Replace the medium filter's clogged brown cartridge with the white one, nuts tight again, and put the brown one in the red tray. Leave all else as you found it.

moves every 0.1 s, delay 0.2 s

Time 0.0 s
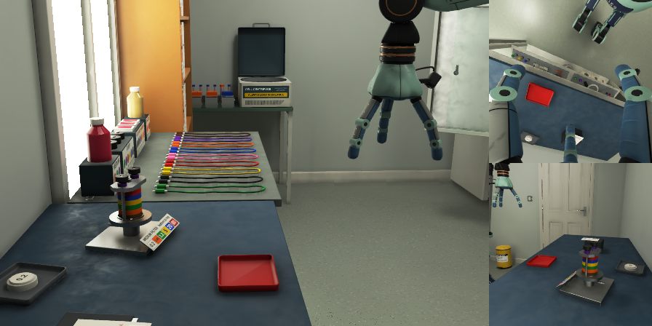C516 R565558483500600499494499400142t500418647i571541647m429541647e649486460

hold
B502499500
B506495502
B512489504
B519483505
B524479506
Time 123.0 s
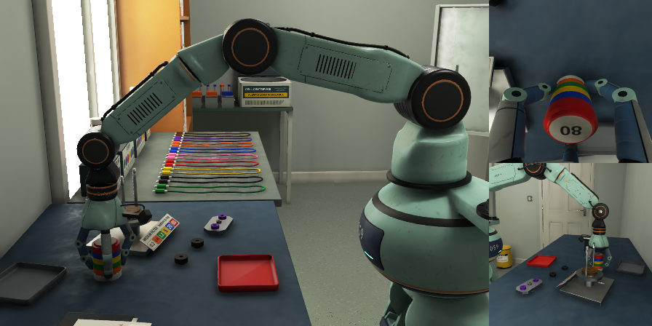C516 R429626501500600500431500427050t500468646i529517646m471517646e502515507

hold
R500499500t500506499i491496498m509495498
R500498500t500501500i499500500m501500500
R500496500t500498500i502501500m498501500
R500493500t500496500i503502500m497502500
R500483500t500493500i505503500m494503500
R501472500t500493500i505503500
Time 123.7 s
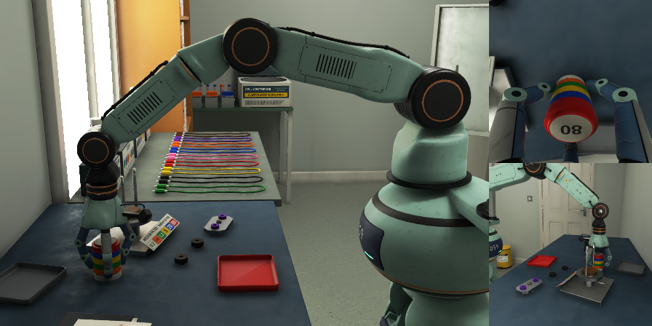C516 R429626501499600500431500427052t500467647i530517647m470518647e502514507

R501464500t500496500m497501500
R501459502i502501500
R501457509
R501454518
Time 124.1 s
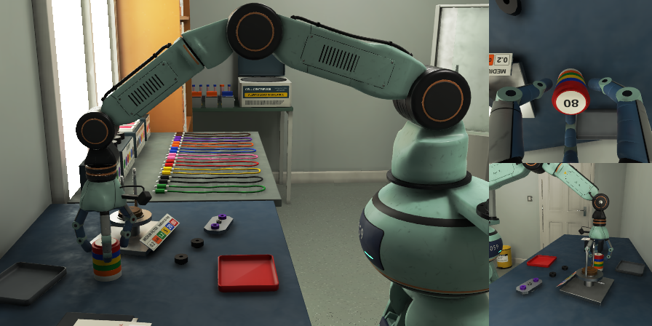C516 R429614501499600500431499427065t500459646i535520647m465521647e504506507

R501454529
R501459537500499499500
R501464545
R501470549
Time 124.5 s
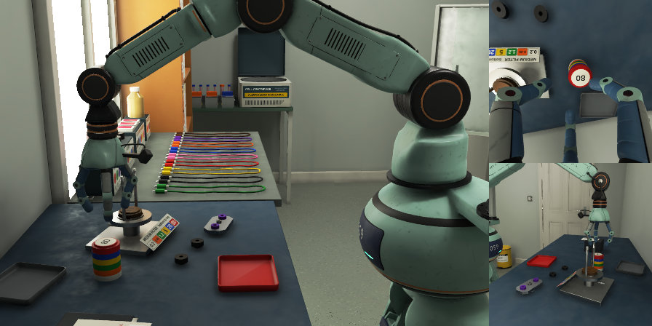C516 R429597507499600500431499427066t500459646i535521647m465520647e509495511

R502477552
R502485552
R501493550
R500500542
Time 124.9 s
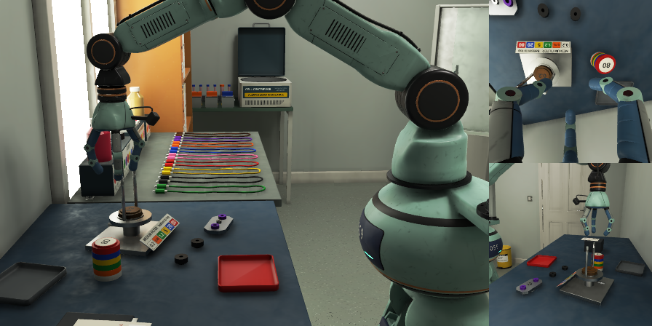C516 R430581530500600500432499427066t500459646i535521647m465520647e513490521

R500508526
R500514512
R500513504
R500507501
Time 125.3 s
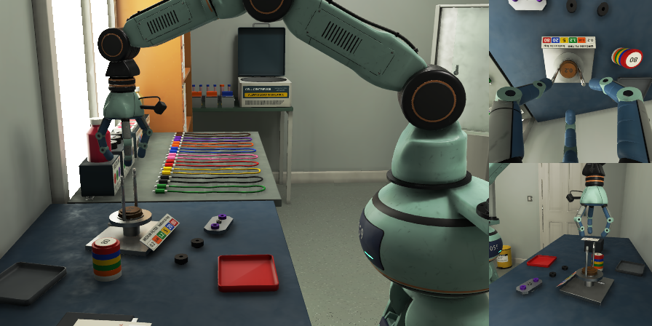C516 R431580547500600500432500427066t500459646i535521647m465520647e513492530

hold
hold
hold
R500502500
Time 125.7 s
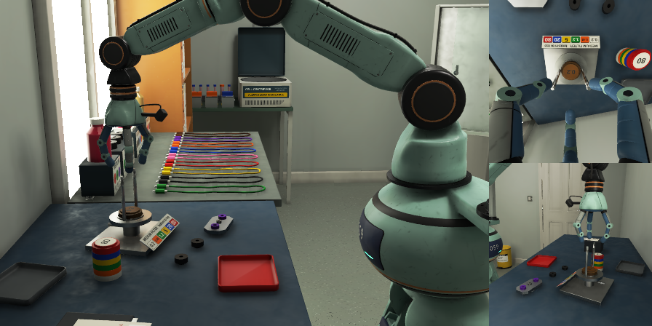C516 R431584549500600500432500427066t500459646i535521647m465520647e512493530

R500507499
R500519499
R500532500
R500541500
R500544500
